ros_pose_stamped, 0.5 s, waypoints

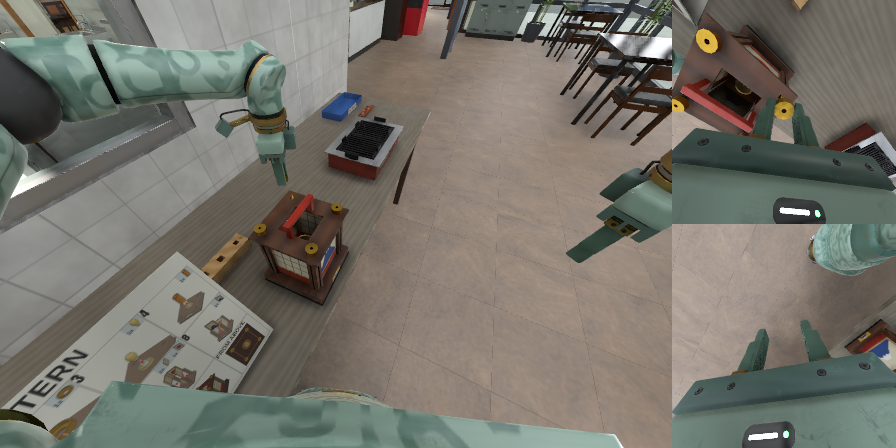R 352 -367 1131, 1 -1 -100, -50 86 -1, 46. L 547 171 1079, 0 0 -100, 98 18 0, 25. Base. Camera 127 6 1416, 64 5 -77, 8 -100 0
right_pose: {position: {x: 0.3522, y: -0.3666, z: 1.1311}, orientation: {x: -0.260, y: 0.966, z: -0.005, w: 0.002}}
right_gripper: {position: 0.0456}
left_pose: {position: {x: 0.5467, y: 0.1710, z: 1.0793}, orientation: {x: -0.641, y: -0.767, z: -0.002, w: 0.000}}
left_gripper: {position: 0.0245}
base: {forward: 0.0000, left: 0.0000, turn_left: 0.000}

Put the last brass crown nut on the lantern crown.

right_pose: {position: {x: 0.3524, y: -0.3663, z: 1.1311}, orientation: {x: -0.260, y: 0.966, z: -0.005, w: 0.002}}
left_pose: {position: {x: 0.5477, y: 0.1574, z: 1.0615}, orientation: {x: -0.634, y: -0.773, z: -0.001, w: 0.000}}
left_gripper: {position: 0.0185}
